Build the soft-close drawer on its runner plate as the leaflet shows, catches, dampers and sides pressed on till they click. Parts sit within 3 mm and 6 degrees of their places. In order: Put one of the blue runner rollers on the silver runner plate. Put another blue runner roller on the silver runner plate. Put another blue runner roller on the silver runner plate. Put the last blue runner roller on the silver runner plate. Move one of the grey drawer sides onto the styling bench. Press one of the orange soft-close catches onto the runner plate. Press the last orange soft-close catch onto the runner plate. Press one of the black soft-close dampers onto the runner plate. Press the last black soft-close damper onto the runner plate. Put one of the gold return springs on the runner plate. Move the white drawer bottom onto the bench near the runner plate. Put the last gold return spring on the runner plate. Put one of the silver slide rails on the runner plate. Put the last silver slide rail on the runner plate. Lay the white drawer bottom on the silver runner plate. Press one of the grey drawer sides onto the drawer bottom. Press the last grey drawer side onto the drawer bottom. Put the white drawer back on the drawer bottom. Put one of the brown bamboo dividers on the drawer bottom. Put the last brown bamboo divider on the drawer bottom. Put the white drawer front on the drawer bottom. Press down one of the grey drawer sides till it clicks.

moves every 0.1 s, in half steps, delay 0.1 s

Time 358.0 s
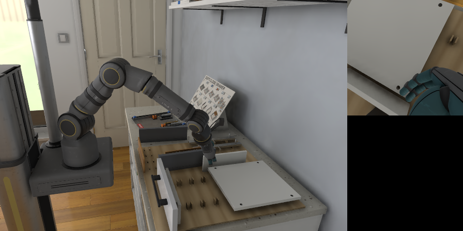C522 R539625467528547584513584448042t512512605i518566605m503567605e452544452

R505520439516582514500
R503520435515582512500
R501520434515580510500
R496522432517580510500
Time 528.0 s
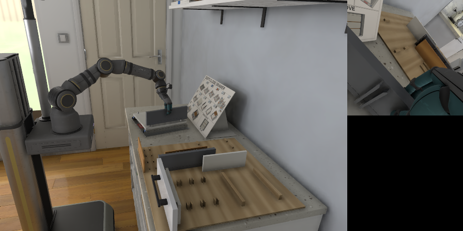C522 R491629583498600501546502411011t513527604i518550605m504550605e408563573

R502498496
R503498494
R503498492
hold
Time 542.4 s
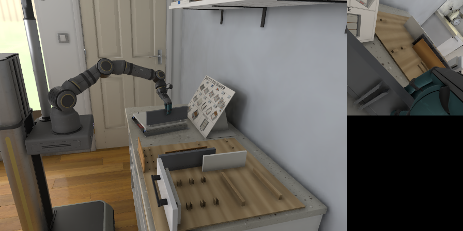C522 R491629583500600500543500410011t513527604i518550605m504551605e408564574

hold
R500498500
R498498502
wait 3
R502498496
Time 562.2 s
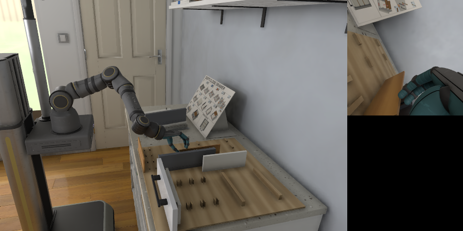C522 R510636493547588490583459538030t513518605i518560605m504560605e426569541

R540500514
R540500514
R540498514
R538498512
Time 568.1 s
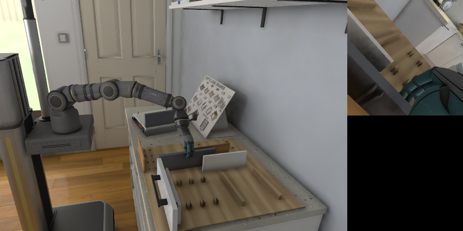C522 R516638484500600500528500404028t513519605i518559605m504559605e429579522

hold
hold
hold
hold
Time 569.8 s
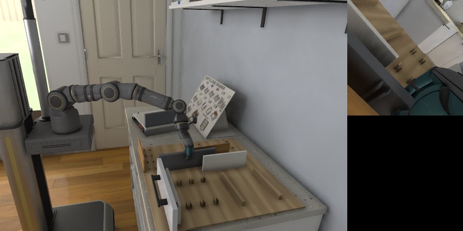C522 R516641484500600500528501404011t513527604i518550606m503551605e430580522

R500436500t502517494
R500436498
R498454500
hold
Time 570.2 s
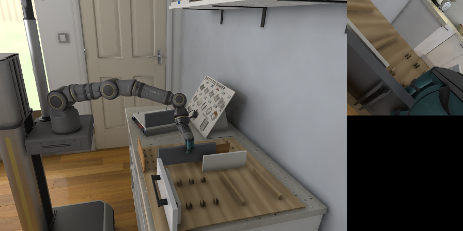C522 R516633484500600500528500404011t513527604i517550605m503550605e429577522

hold
R500494500
hold
hold
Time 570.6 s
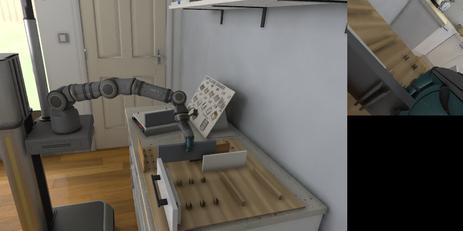C522 R516631484500600500528500404011t513527604i517550605m503550605e429576523

hold
hold
R496468500
R492438505
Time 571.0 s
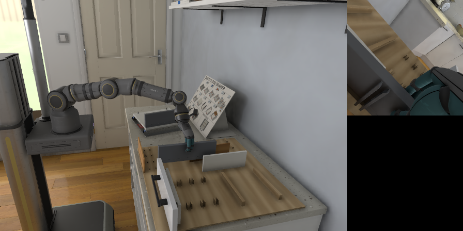C522 R516631484500600500528500404011t513527604i517550605m503550605e429576522

R490404517500490498500
R484386536500480500500
R477390565500464500500t501518494m500495498
R466406590500452500500
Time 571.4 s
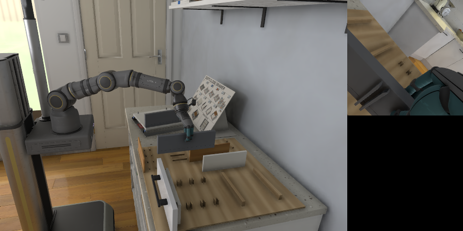C522 R515617487500600500534500406011t513527604i517550605m503550605e426568524

R460434607500444500500
R455458616500440500500
R454478614500438500500
R456490612500438500500e428434508
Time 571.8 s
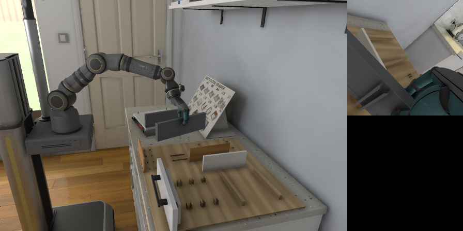C522 R509607503500600500559500419011t512527604i517550605m503551605e415549529

R459496605500438502500e436448503
R461496601500438502500
R463496597502438502500
R462496595502438500500
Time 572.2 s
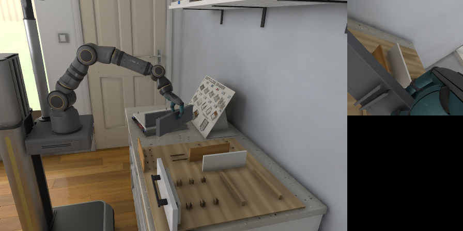C522 R503607520500600500582500443011t512527604i517550605m503551605e405540530

R464498591502438500500
R466496590500438500500
R467496586500438502500
R467496586500438502500
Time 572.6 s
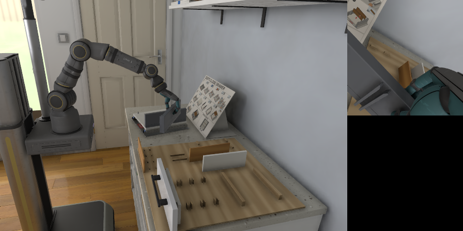C522 R497607534500600500596500473011t512527604i517550605m503551605e398536530

R467498584502436502500
R469498584502436500500
R469498582502438500500
R469496582500438500500
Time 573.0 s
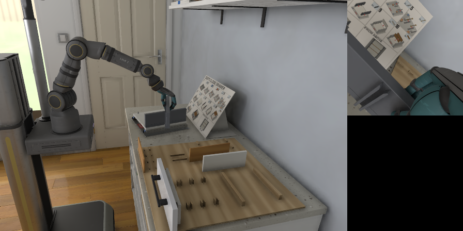C522 R492607547500600500600500507011t512527604i517550605m503551605e394534528

R469496582500438500500
R469496582500436500500
R469498582502436502500
R469498582502436502500e523514469
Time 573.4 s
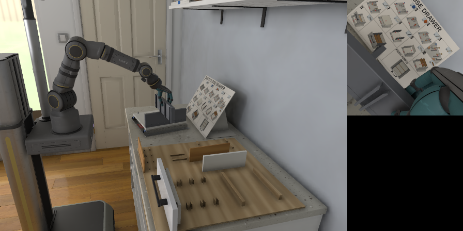C522 R487607560500600499592501539011t512527604i517550605m503551605e394534526

R469496582502438502500
R471496582502438500500
R469496584502438500500
R469496584500438500500
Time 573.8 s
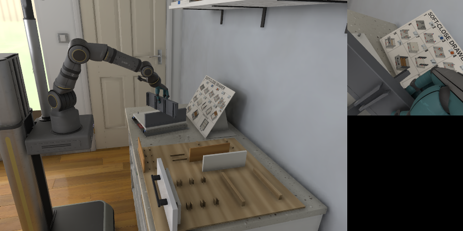C522 R482607573499600500574501568011t512527604i517550605m503551605e397536522

R467496586500438500500
R468496588500436500500
R466498588502436500500
R466498590502438502500
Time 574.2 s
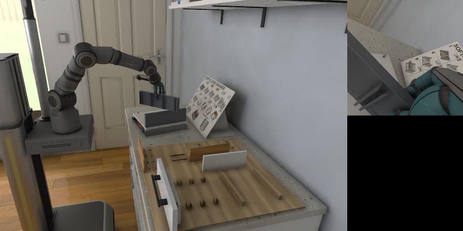C522 R478607586499600499547501588011t512527604i517550605m503551605e403540521

R464498593500438502500
R462498595500438500500
R461498599500438500500
R461498603502438500500
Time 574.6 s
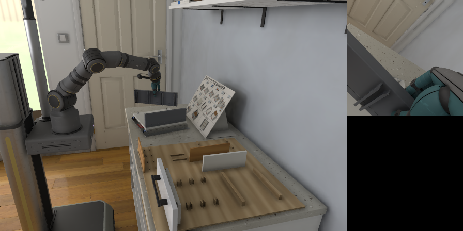C522 R472607601499600499515501599011t512527604i517550605m503551605e412546524

R458500609500438500500
R457504616500438500500
R453518620500438500500
R453536618500442500500
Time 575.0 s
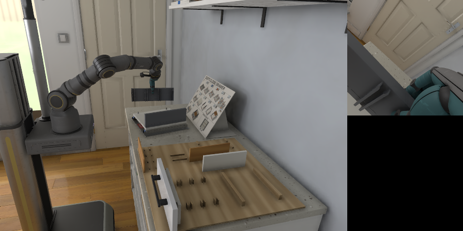C522 R466607618499600499482501598011t512527604i517550605m503551605e419554534

R461562599500452500500
R468582576500462500500t501518494
R481586546
R489576523502488500500
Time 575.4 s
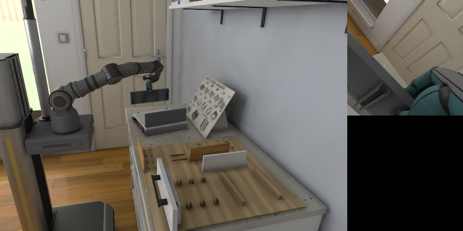C522 R460617633499600498457501590011t512527604i517550605m503551605e423566551

R495552509
hold
hold
R500500498
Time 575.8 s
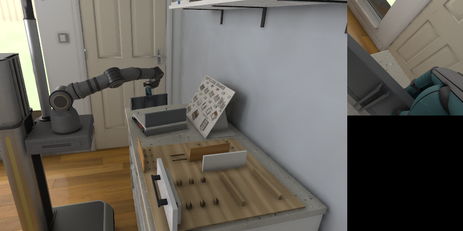C522 R459626635500600499454501589011t511527604i517550605m503551605e424572554

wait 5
R500494496
Rt502518493i501489496
hold
hold
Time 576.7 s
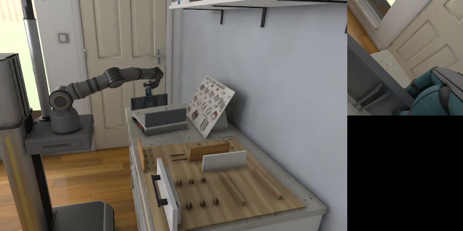C522 R459626635500600499454501589011t511527604i517550605m503551605e424572553

hold
R513500490500504500500
R526504485500510498500
R534508480500512498500
